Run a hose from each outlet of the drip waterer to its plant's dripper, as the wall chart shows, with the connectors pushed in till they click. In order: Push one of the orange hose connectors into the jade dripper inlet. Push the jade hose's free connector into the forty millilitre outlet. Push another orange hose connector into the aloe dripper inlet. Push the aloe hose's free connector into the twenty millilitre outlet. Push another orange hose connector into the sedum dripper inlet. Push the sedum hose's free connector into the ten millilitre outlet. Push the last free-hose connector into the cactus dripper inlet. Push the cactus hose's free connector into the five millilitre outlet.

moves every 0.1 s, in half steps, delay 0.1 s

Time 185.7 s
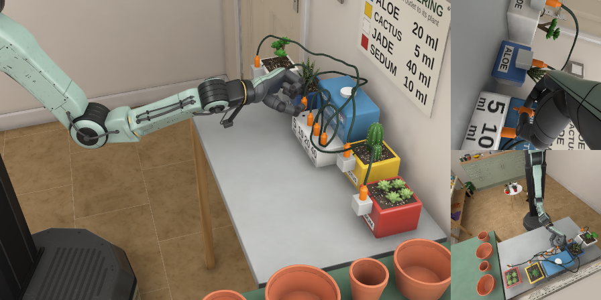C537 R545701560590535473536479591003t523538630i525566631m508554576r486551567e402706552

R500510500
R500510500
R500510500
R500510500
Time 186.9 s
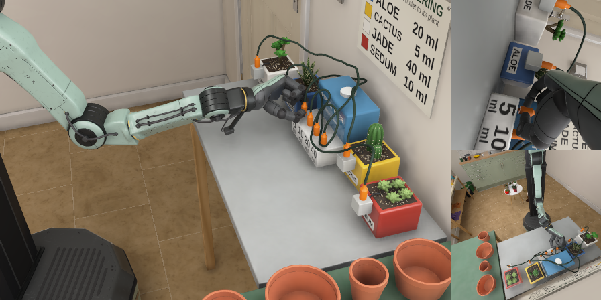C537 R546706560590534472536479591002t522539629i525567631m508554576r486551567e401706552

hold
Ri504480487
Rt504518492i503484491
R500504500t501506497i501494497
R500500500t500499500i500499500
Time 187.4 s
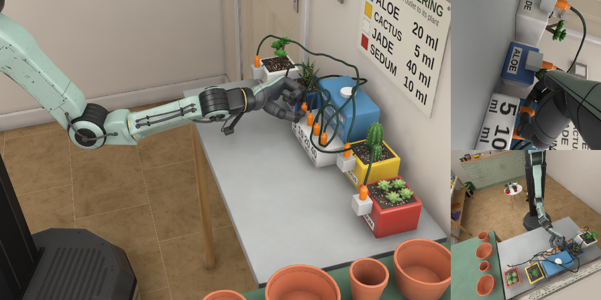C537 R545706560590534472536479591002t522539629i525567631m508554576r486551567e401706552

Ri500500499
Rt500499500i500500499
Ri500501499
Rt501497500i500502500
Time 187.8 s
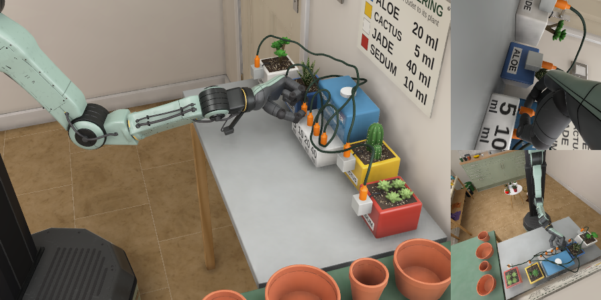C537 R545706560590534472536479591006t521537629i525569631m508554576r486551567e401706552

Rt501494500i499508500m500499504r500499503
Rt501494499i499510499m500498508r500499506
Rt500499499i499506499m500498509r500499506
Rt500503500i499501500m500499508r500499507
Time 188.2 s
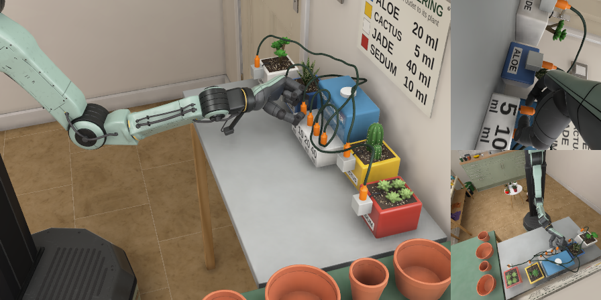C537 R545706560590534472536479591015t522531629i524577630m508553582r487550572e401706552

Rt500504500m500500505r500499506
Rt500503500m500501504r500499505
Rt500502500
Rr500499501
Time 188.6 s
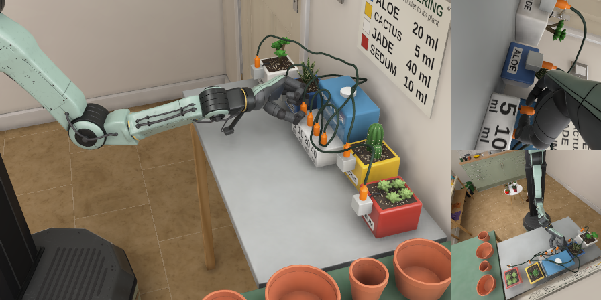C537 R545706560590534472536479591011t522535629i523577630m508552589r487549579e401706552

hold
hold
R499500498497496502500
R499498498494492506500
R502498499492488513500
